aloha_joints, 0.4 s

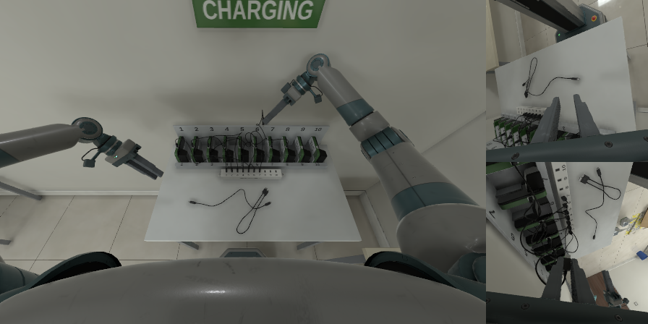R joints 60 28 -47 75 95 -93 -26, 672 -100 319, -18 63 -76, -86 27 43, 15. L joints 76 74 -101 105 117 -62 15, 458 354 219, -15 -55 -82, 0 83 -55, 28. Torso joints 912. Base. Head 0 56. Camera 129 3 805, 56 0 -83, 0 -100 0
[1.331, 1.283, -1.756, 1.839, 2.039, -1.074, 0.267, 0.22, 1.053, 0.482, -0.819, 1.313, 1.658, -1.615, -0.451, 0.12, 0.912, 0.000, 0.000, 0.000, -0.002, 0.977]

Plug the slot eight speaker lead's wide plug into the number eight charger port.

[1.331, 1.282, -1.756, 1.836, 2.042, -1.074, 0.263, 0.22, 0.705, 0.613, -0.757, 1.545, 1.546, -1.311, -0.958, 0.04, 0.912, 0.000, 0.000, 0.000, -0.001, 0.976]
